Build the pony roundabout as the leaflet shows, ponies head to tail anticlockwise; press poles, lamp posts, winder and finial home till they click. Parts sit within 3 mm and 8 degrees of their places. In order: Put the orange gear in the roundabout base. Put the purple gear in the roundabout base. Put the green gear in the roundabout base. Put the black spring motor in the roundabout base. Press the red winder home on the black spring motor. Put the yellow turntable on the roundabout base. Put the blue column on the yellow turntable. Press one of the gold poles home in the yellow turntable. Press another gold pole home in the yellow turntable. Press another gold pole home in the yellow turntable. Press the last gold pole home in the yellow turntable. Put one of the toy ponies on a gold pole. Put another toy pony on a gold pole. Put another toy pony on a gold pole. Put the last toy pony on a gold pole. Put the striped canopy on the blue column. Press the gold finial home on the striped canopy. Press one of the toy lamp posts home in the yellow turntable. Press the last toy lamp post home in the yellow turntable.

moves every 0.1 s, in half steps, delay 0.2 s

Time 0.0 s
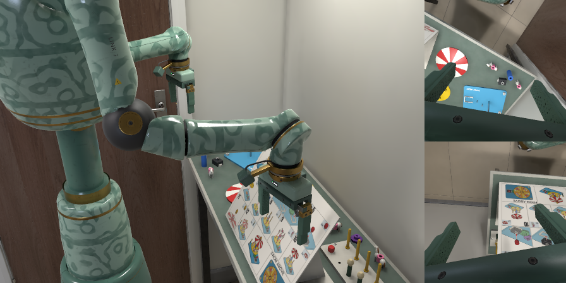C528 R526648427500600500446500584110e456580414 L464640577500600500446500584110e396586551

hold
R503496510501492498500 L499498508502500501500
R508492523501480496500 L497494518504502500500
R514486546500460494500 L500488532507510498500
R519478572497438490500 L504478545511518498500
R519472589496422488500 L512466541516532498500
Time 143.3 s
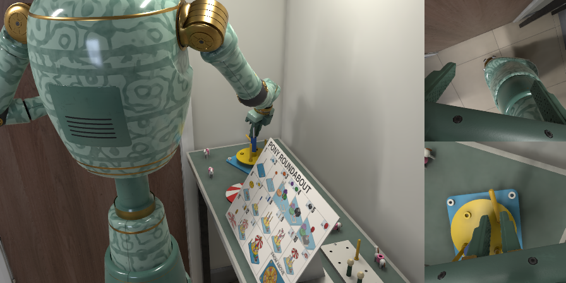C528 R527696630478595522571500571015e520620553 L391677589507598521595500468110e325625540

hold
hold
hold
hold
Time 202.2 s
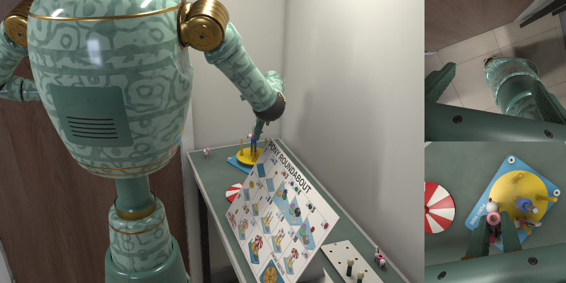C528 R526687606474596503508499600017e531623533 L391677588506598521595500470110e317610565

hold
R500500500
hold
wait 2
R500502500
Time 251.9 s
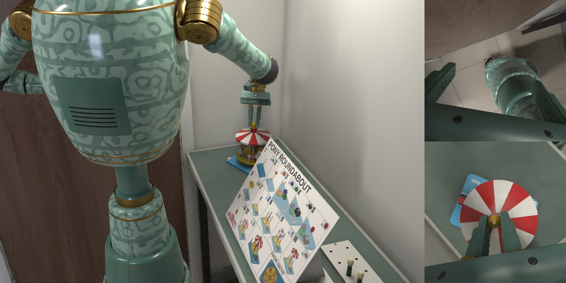C528 R526680617489590459403500526021e530609571 L387677603506598521595500470110e313610581

hold
hold
R501492502
R500482506
R503464512
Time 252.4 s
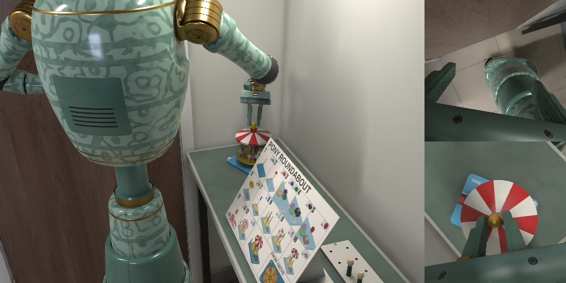C528 R526679617489590459403500526023e530609571 L387677603506598521595500470110e313610581

R505450517
R504454516
R502468510
R500484504
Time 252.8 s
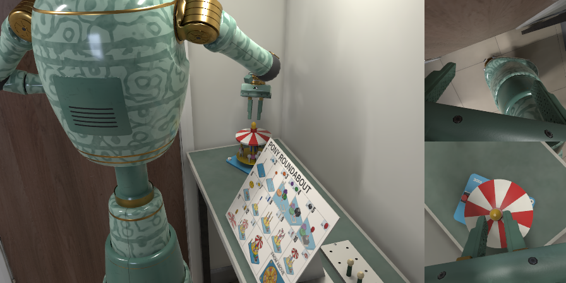C528 R526672620489590459403500526023e532605572 L387677603506598521595500470110e313610581

hold
R500500500
hold
Re495506498
Re487516495
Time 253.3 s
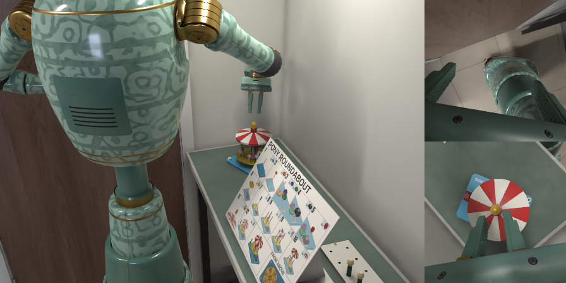C528 R527668621489590458403501526023e533603573 L387677603506598521595500470110e313610581

Re481524495
Re474528495
Re472526496
R500500500500500500500e471524499
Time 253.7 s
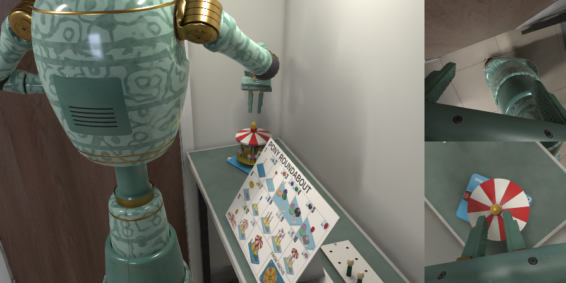C528 R527668622489590459403500526023e530607573 L387677603506598521595500470110e313610581

Re470522500
R499500498
hold
hold
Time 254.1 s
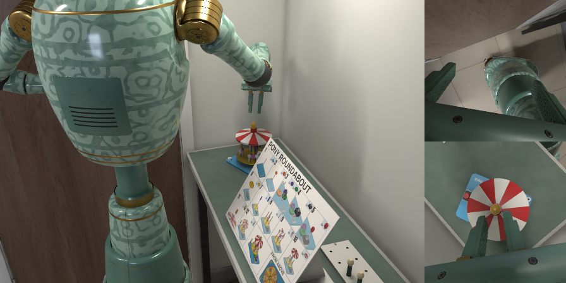C528 R527668622489590459403500526023e524612573 L387677603506598521595500470110e313610581

R504500490500502500500
R509502475
R520508444501504502500e550502443
R530514414498508501500e574492416
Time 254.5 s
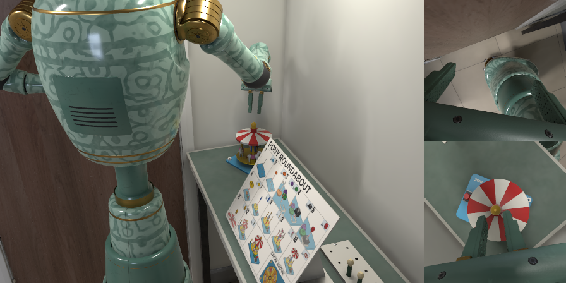C528 R527668621489590459404500527023e524613571 L387677603506598521595500470110e313610581

R536520397498508501500e580482405
R535524391497506503500e568482401
R535524391e548486400
R536524392498502501503e533488402
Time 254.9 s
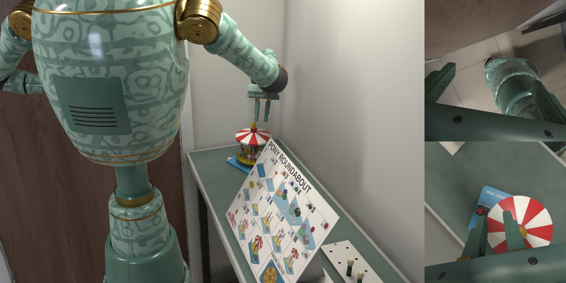C528 R533671604487590459405500531023e538611555 L387677603506598521595500470110e313610581

R538526392498498501500e526486405
R538528392498494501504e521482409
R539528393500490500500e515478414
R539528393500486500503e510476418
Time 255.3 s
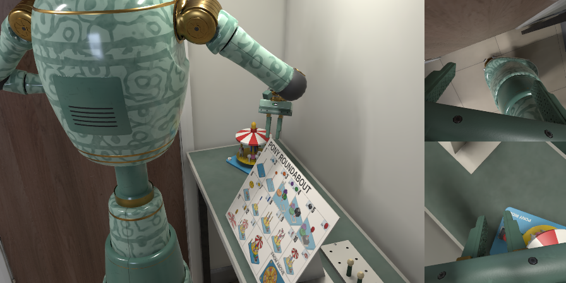C528 R540677580485590458405499532023e546608533 L387677603506598521595500470110e313610581

R539530395500484500500e506474424
R539532395499482498500e504474429
R539534395499482498500e499474434
R542536396502482499503e494476438
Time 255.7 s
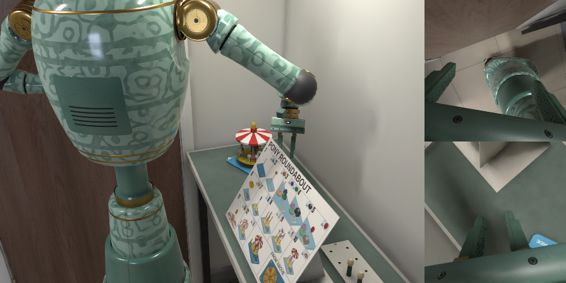C528 R549683557489590457403499522028e549603515 L387677603506598521595500470110e313610581

R543536398502484499500e490480444
R540536397500488500500e488484449
R541536399502492499500e485488452
R543534398502494499503e480494456
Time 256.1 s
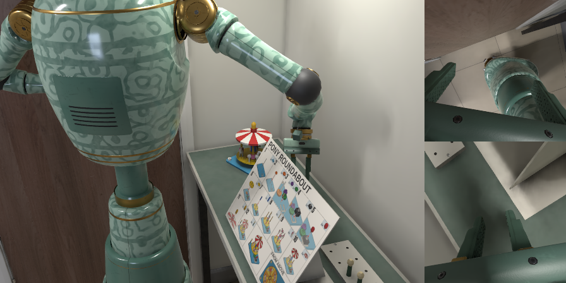C528 R558691534496590457400500509031e547598501 L387677603506598521595500470110e313610581

R540530397502496499500
R537524394504498498500
R536518392504500498500
R533510391504500498500
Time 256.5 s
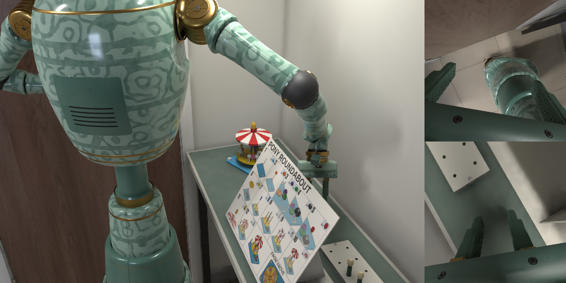C528 R567699511497591458400499505034e543596491 L387677603506598521595500470110e313610581

R529500391506498498500
R526492390506498500503
R522484390506496500500
R520480390506496500500
